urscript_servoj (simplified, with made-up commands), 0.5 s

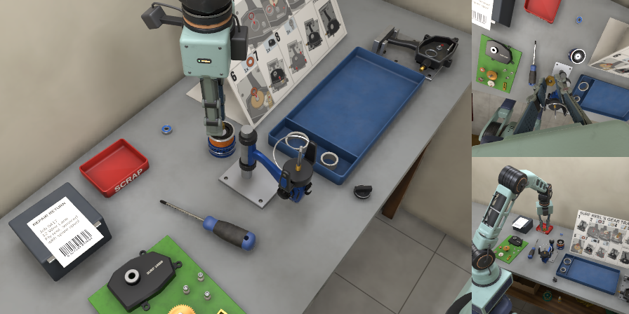R joints 24 31 24 101 -15 51 -32, 520 -53 213, -1 0 -100, 62 -79 -1, 22. Torso joints 441. Base. Camera 138 285 746, 44 -44 -78, -72 -69 -2
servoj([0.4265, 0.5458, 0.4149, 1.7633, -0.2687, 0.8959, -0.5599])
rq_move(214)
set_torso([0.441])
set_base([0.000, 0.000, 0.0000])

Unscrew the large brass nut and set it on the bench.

servoj([0.2671, 0.7718, 0.3027, 1.6267, -0.2904, 0.7890, -0.2719])
rq_move(255)
